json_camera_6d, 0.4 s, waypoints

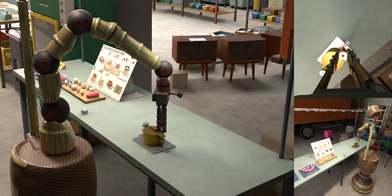R 71 133 1973, -1 94 35, -17 34 -92, 29. Base. Camera 1786, 0 -94 -35
{"arm": {"position": [0.071, 0.133, 1.973], "rotation": [0.986, 0.068, -0.154, -0.168, 0.342, -0.925], "gripper": 0.029}, "base": [0.000, 0.000, 0.000]}

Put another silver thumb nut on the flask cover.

{"arm": {"position": [0.072, 0.146, 1.977], "rotation": [0.986, 0.064, -0.156, -0.168, 0.342, -0.924], "gripper": 0.019}, "base": [0.000, 0.000, 0.000]}
